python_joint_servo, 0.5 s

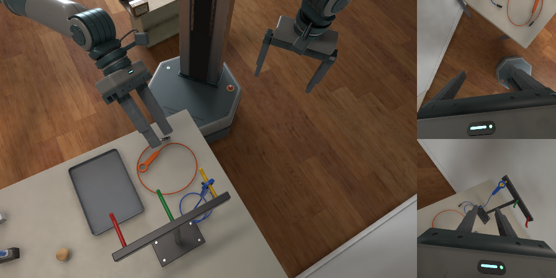R joints 88 18 -80 94 -109 48 -18, 714 154 291, 41 70 -59, 85 -7 52, 52. L joints -18 126 23 122 120 -73 41, 451 388 297, 0 0 -100, 0 -100 0, 128. Torso joints 686. Camera 969 312 889, -43 -8 -90, -32 94 7
right.servo_j([1.535, 0.313, -1.400, 1.634, -1.905, 0.829, -0.317])
right.gripper.move(0.052)
left.servo_j([-0.323, 2.195, 0.403, 2.136, 2.087, -1.276, 0.716])
left.gripper.move(0.128)
torso.move(0.686)

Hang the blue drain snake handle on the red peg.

right.servo_j([1.244, 0.162, -1.204, 1.493, -2.285, 0.585, 0.152])
left.servo_j([-0.322, 2.196, 0.403, 2.137, 2.087, -1.275, 0.717])
